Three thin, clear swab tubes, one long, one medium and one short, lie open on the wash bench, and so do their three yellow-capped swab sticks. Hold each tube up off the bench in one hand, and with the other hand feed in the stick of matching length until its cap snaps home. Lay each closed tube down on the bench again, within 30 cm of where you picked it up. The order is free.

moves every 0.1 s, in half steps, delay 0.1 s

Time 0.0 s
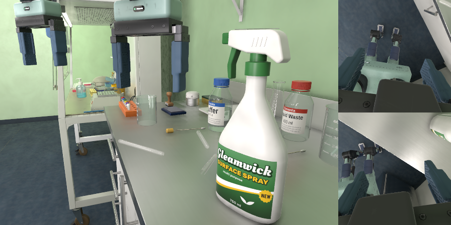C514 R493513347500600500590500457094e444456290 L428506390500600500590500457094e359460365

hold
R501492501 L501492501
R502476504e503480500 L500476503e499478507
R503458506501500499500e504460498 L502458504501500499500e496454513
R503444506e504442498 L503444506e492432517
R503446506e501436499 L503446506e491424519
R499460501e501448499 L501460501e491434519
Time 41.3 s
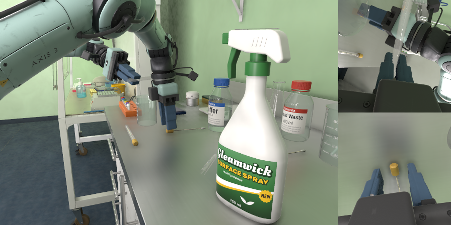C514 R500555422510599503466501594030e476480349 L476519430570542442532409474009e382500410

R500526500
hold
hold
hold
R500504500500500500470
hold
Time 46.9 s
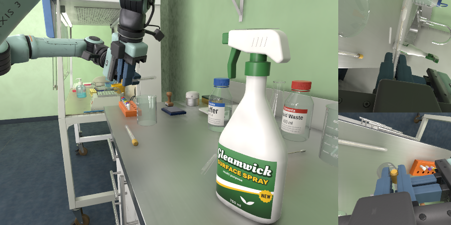C514 R467520424477590536430459558013e472462328 L476520431571542443533409474009e382500410

hold
hold
R504500501
R500500497
hold
R500500497501502499511
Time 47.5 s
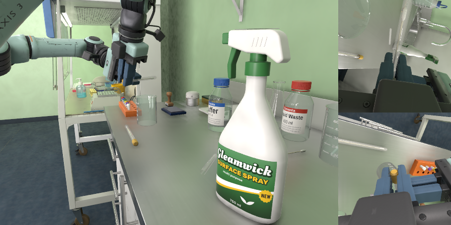C514 R467520423477590536430459558013e472461328 L476520430571542443533409474009e382500410

hold
R500500500501500499500
hold
hold
R497500497497498503500
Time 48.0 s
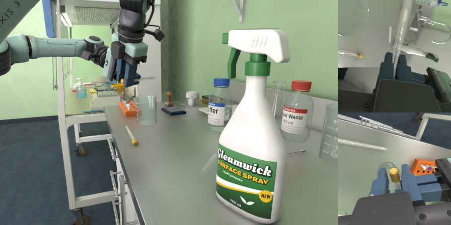C514 R467520423478590537430459558024e471461328 L476519430570542442532409474009e382500410

R493502493495496506500
R485506487488494510500
R479508481485492513500
R478508480484492512500
R482506484488492510500
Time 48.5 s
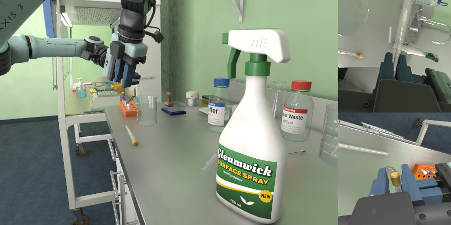C514 R465521421472591531430458558024e472463329 L476519430570542442532409474009e382500410

R488504489
hold
R497502497499500501500
R500500500499500501476
R500500500
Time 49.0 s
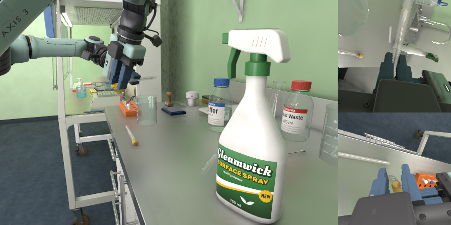C514 R463522420468591526430458558024e473463330 L476519430570542442532409474009e382500410

hold
hold
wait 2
R500500500500500500511
hold
hold
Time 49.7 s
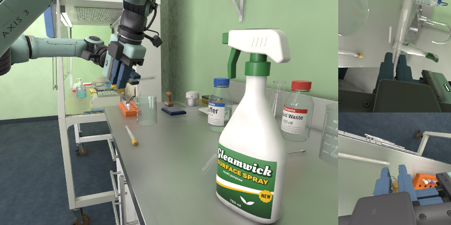C514 R463522420467591526430458558024e473464330 L476519430570542442532409474009e382500410

hold
R498500496
R494500492
R494500489500500500476
hold
hold
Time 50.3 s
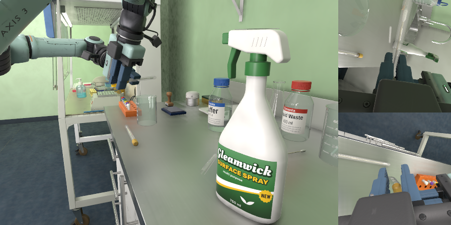C514 R463522419467591526430458558009e473463329 L476519430570542442532409474009e382500410

hold
hold
hold
R519498523
R536498544
R536498544
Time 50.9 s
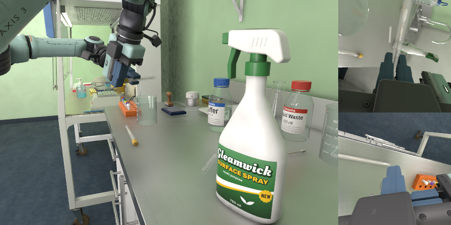C514 R463521420466591525430458558000e473464331 L476519431571542444532409474009e382500410

hold
R527498524
R523498519
hold
hold
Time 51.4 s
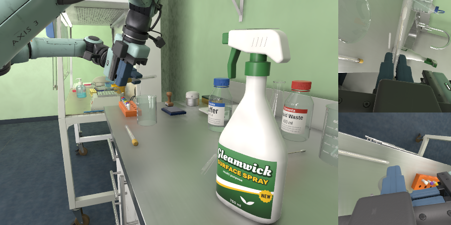C514 R465521422465591522429459557000e474467335 L477519433574542447533409474009e382500410

R512500508
R503500497
R494502486
R489502482504504496532
R492502485
R490498493504502498500
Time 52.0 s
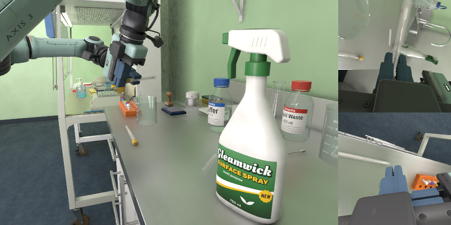C514 R464522420467591525430459558031e473464331 L475519430570542443532409474009e382500410

R494500495
hold
R503498503
R509498508
R518496516
